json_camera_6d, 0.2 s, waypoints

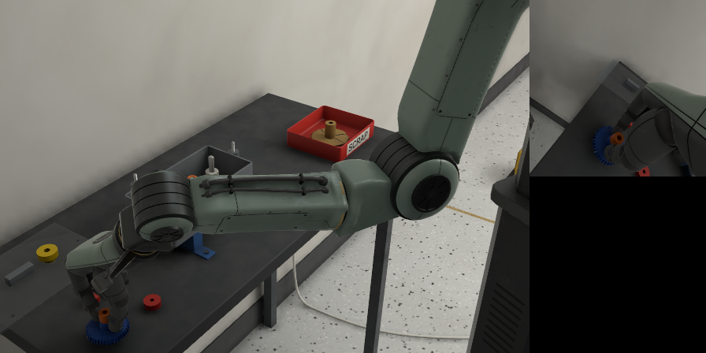R -232 202 964, 0 85 53, -81 -31 50, 6, tips 19 37 149, 21 73 151, 8 52 90, -13 49 80. Camera 1528, 0 -85 -53
{"arm": {"position": [-0.232, 0.202, 0.964], "rotation": [-0.592, 0.426, -0.685, -0.806, -0.308, 0.505], "gripper": 0.006, "thumb": [0.019, 0.037, 0.149], "index": [0.021, 0.073, 0.151], "middle": [0.008, 0.052, 0.090], "ring": [-0.013, 0.049, 0.080]}}

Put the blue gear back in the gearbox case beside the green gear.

{"arm": {"position": [-0.231, 0.202, 0.964], "rotation": [-0.591, 0.426, -0.685, -0.806, -0.308, 0.505], "gripper": 0.000, "thumb": [0.020, 0.047, 0.146], "index": [0.022, 0.064, 0.148], "middle": [0.008, 0.052, 0.086], "ring": [-0.013, 0.049, 0.076]}}
